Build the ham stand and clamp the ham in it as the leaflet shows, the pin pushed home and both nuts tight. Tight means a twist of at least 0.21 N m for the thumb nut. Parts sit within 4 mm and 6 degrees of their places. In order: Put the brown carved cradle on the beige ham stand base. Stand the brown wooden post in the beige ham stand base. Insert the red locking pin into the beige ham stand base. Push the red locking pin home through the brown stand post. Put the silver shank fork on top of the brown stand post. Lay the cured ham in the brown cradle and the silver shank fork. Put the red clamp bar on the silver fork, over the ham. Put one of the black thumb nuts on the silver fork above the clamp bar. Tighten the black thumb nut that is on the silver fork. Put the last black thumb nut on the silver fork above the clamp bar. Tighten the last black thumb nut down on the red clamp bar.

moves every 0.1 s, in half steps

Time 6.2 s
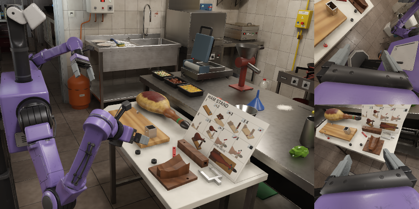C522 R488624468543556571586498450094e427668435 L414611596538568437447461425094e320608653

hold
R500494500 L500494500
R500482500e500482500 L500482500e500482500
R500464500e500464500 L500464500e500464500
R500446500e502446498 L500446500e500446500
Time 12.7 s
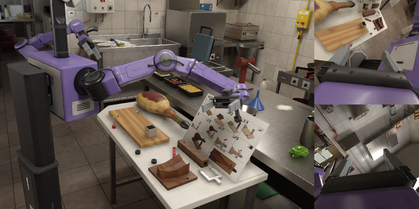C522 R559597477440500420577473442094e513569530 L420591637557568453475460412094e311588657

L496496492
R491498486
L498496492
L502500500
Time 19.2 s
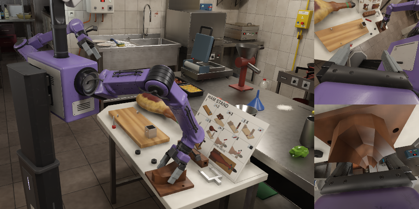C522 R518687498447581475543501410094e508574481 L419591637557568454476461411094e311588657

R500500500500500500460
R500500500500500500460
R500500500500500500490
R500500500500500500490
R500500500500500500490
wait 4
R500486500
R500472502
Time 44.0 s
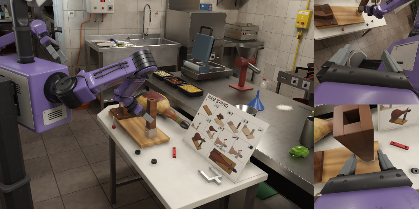C522 R498660585561571535550500413062e492566509 L380591610563568463489460409094e271588614

hold
R494492496
R488484493
R477470487
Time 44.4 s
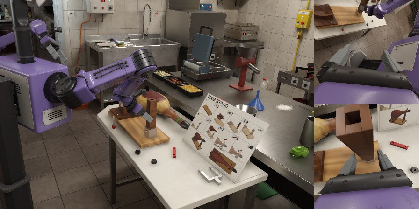C522 R497659585561571535550500413062e491565508 L380591610563568463489460409094e271588614

R467460480
R459450476
R457450476
R463456480
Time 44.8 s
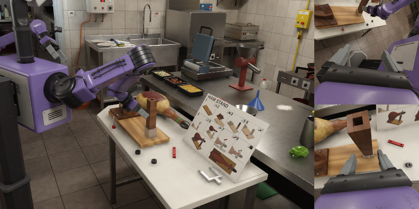C522 R491651581561571535550501413062e490561504 L380591610563568463489460409094e271588614

R473468485
R484480491
R492490496
hold
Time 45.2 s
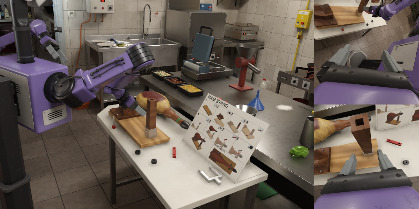C522 R488648580561571535550500413062e489559502 L380591610563568463489460409094e271588614

hold
hold
R485506517502496494500
R468512538507490490497
R439524565511480485500
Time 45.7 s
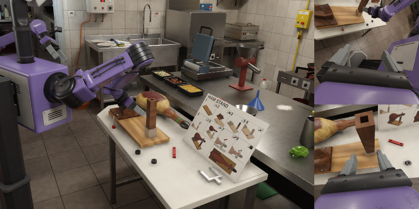C522 R486649583562568538552500415059e488558506 L380591610563568463489461409094e271588614

R414534584515474483495
R391544591517472481500e446524657
R379552586517474483494e427534664
R374560578517478485500
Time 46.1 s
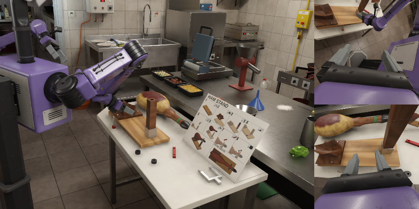C522 R470656596563558552563501423048e481561529 L380591610563568463489461409094e271588614

R372566570515480487496
R377576564513482487500
R383586562513484487500
R399598561513484489500
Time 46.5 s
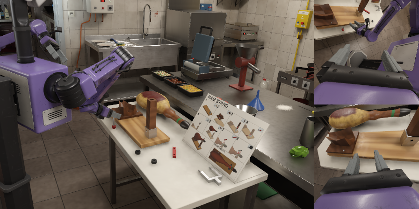C522 R451668607562549561570501429044e466572551 L380591610563568463489461409094e271588614

R415604560511486489500
R441598551509488490500
R462582540506492492497
R481554525
